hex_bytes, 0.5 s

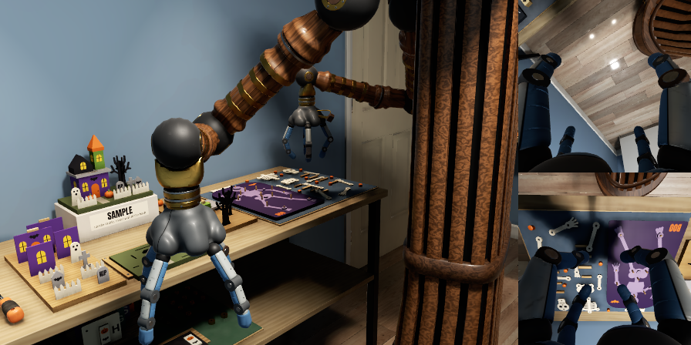R 162 385 1675, 0 100 0, -100 0 4, 83, tips 0 -51 179, 52 0 179, 0 51 179, -52 0 179. L -136 423 729, 0 100 0, 53 0 85, 195, tips 0 110 179, 110 0 179, 0 -110 179, -110 0 179. Base. Camera 559, -1 26 97, 100 4 0

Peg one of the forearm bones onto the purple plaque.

7FF80185E80080080092780080080080080080080080080080080080080080585C800800800000800800800800800800800800800800800800800800800
